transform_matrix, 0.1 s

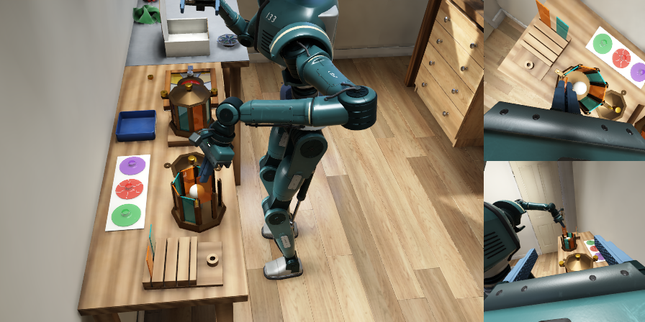R 347 -160 388, 3 100 -7, 100 -3 8, 110. L 340 491 211, 37 17 -91, 42 -91 0, 2. Base. Camera 286 1304 1033, -4 -73 -69, -100 6 0
right matrix: -0.074 0.997 0.031 0.347 0.072 -0.025 0.997 -0.160 0.995 0.076 -0.070 0.388; gripper: 0.110
left matrix: 0.828 0.417 0.374 0.340 0.379 -0.909 0.174 0.491 0.413 -0.002 -0.911 0.211; gripper: 0.002
base: 0.000 0.000 0.000

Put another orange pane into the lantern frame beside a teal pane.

left matrix: 0.828 0.417 0.374 0.340 0.379 -0.909 0.175 0.491 0.413 -0.003 -0.911 0.176; gripper: 0.004
